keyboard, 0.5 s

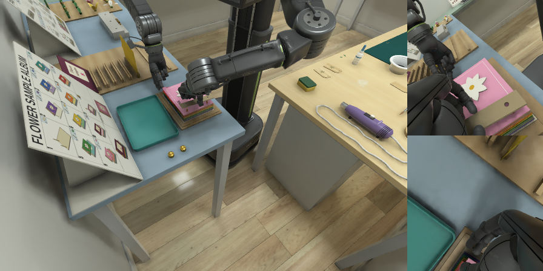R -158 519 677, 34 57 -75, -24 82 52, 18, tips 13 24 104, 20 55 106, 6 54 105, -9 34 56, -18 33 50. L -21 500 567, 12 99 8, 55 0 -83, 9, tips 13 -23 91, 15 -52 93, 5 -37 55, -8 -36 48, -18 -34 44. Base. Camera 1368, 1 77 64, 100 -1 0

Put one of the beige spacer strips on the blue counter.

R> d4 r3 s11 e1 L> d24 f2 s56 k2 j3 x9
